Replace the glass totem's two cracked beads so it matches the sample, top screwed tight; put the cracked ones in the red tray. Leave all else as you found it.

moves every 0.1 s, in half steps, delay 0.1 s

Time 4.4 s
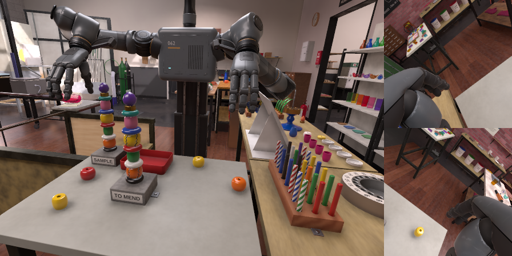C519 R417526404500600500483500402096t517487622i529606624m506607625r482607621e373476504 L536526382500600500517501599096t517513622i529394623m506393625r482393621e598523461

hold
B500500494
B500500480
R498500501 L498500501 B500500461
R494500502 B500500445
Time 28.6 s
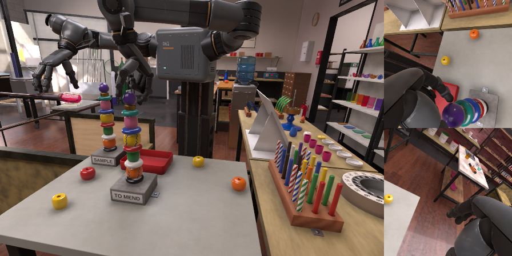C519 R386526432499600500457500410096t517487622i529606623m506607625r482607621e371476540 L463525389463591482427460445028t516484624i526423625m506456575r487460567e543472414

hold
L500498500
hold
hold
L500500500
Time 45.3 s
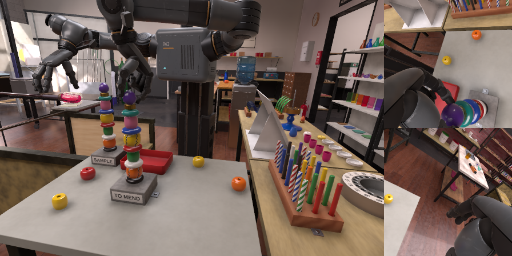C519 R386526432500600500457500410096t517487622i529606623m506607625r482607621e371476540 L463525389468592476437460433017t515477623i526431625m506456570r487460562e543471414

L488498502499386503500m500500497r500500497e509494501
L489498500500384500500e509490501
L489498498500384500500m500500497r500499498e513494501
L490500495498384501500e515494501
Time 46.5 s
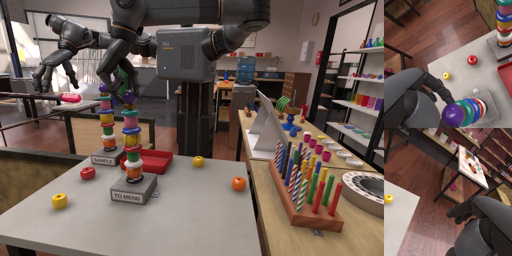C519 R386526432500600500457500410096t517487622i529606623m506607625r482607621e371476540 L461524387540591503589460523018t516477623i526431625m506455564r487458557e550466415

L510498492497384499500e499482503
L511498494497384499500e494484502
L511498496500384500500e490486502
L512498498500384500500t505481495r500499499e487488500
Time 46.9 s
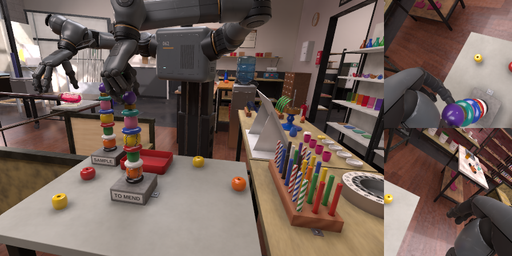C519 R386526432500600500457500410096t517487622i529606623m506607625r482607621e371476540 L462524386524591532540460582018t516478623i526431625m506455564r487458557e550463415

L511498502500384500500e487490500
L510498505499384498500e483492500
L508498505502384499500e481492501
L509498507502388499500
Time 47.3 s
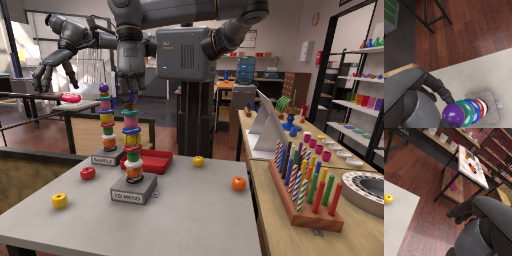C519 R386526432499600500457500410096t517487622i529606623m506607625r482607621e371475540 L464524387490591539463460584018t517478623i526431625m506455564r486457556e548461416

L505498509500406500500
L502498506499430498500
L501498502499462498500
L501494502500488500500
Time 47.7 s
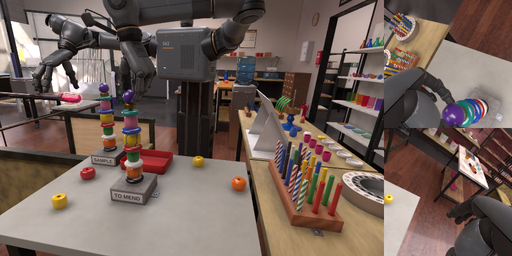C519 R386526432500600500457500410096t517487622i529606623m506607625r482607621e371476540 L464524388469591526421460546018t517478623i526431625m506455564r486457556e545460416

L501492502
hold
L500496500
L500498500
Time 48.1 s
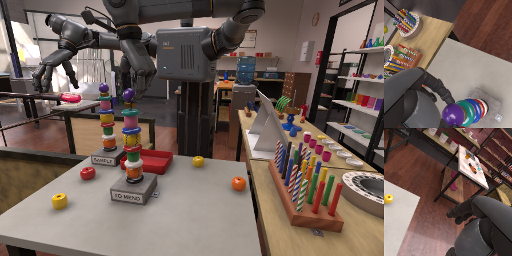C519 R386526432499600500457500410096t517487622i529606623m506607625r482607621e371476540 L464523388469591526420460545018t517477623i526431625m506455564r486457556e545460416

hold
hold
L500484500
L504468499
L515452494500504500500
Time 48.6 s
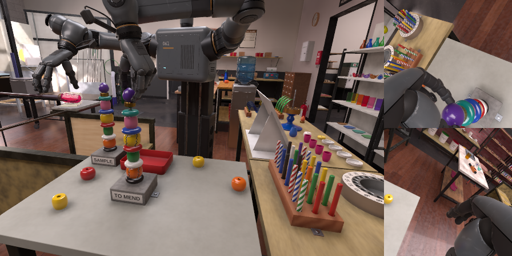C519 R386526432500600500457500410096t517487622i529606623m506607625r482607621e371476540 L464522388469591526420460545018t517477623i526431625m506455564r486457556e545459416

L528450490500510500500
L551482481500520500500e543490507
L567526475500530500500e559502508
L565566474502534499500
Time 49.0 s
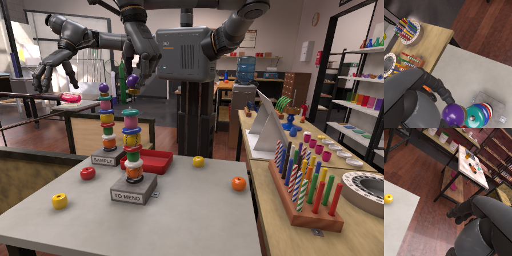C519 R386526432500600500457500410096t517487622i529606623m506607625r482607621e371476540 L470514385471591528424460551018t517477623i526431625m506455564r486457556e550456417

L549588477500534500500
L541598483500534500500
L537598484500532500500
L537594484500532500500
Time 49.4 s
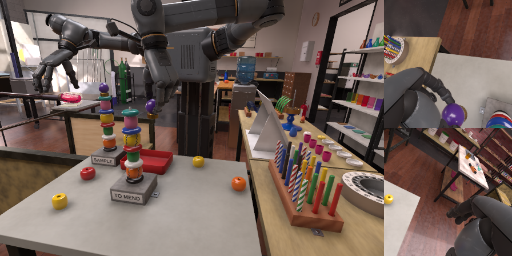C519 R386526432499600500457500410096t517487622i529606623m506607625r482607621e371476540 L482532380479591535440460569018t517477623i526431625m506455564r486457556e560463417

L539596485498532501500e520530501
L541596485498532501500
L541596483500532500500
L539596483500532500500
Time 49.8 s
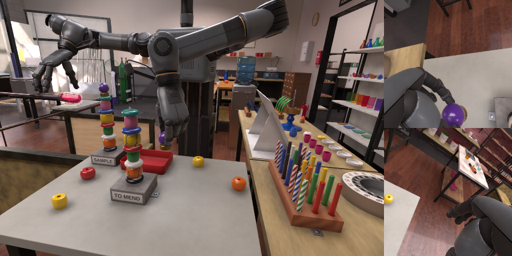C519 R386526432500600500457500410096t517487622i529606623m506607625r482607621e371476540 L490553377489591539458460581018t517477623i526431625m506455564r486457556e564470417

L537596484498532501500
L535594485498530501500
L532590488498526501500e497536499
L521580492498516501500e488532496
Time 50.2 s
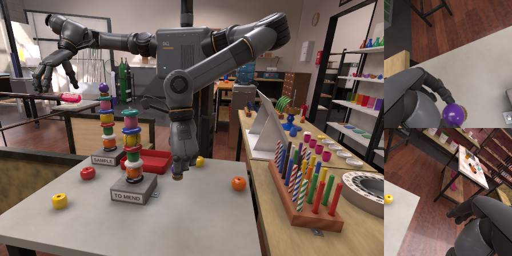C519 R386526432500600500457500410096t517487622i529606623m506607625r482607621e371476540 L499574373499591541479460589018t517477623i526431625m506455564r486457556e566480418

L511570496498508501500
L504554499
L499536498
L500518500500500500500
